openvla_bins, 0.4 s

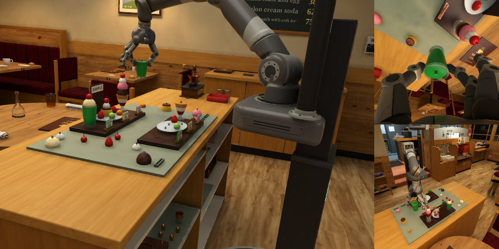R -226 -313 1582, -14 84 52, -96 0 -26, 50, tips 0 -39 176, 30 95 176, 0 34 178, -30 96 176. Base. Camera 444, 7 -96 -29

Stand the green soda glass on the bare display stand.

151 150 51 129 114 122 58 128 128 128 128 128 128 128 128 128 128 128 128 128 128 128
